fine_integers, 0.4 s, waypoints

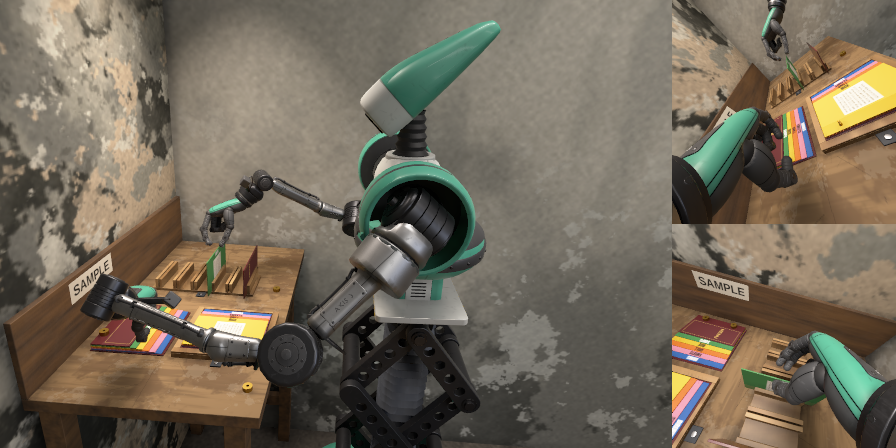R 507 -214 1004, 7 42 -90, 100 -9 3, 22, tips 15 28 124, 23 65 125, 6 66 125, -10 41 66, -22 39 59. L 544 136 949, 5 -26 -96, -15 95 -26, 17, tips 17 -25 106, 17 -70 108, 6 -43 75, -10 -40 66, -21 -39 60. Base. Camera 144 908 1500, 2 -94 -35, -100 -4 6
50672,-21421,100358,-20829,-19089,-4993,2187,1515,2846,12427,2333,6491,12504,610,6574,12533,-954,4066,6582,-2155,3914,5948,54406,13625,94903,-2400,30798,-4119,1696,1676,-2451,10649,1691,-6954,10765,604,-4340,7451,-966,-4043,6642,-2080,-3947,5983,0,0,0

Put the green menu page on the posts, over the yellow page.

51054,-23957,100198,-20729,-21336,-4746,2296,1518,2838,12473,2329,6486,12505,608,6575,12530,-962,4051,6526,-2141,3874,5961,54413,13635,94910,-2401,30800,-4108,1725,1589,-2468,10584,1696,-7018,10763,600,-4343,7464,-972,-4056,6647,-2055,-3947,5986,47,13,-1
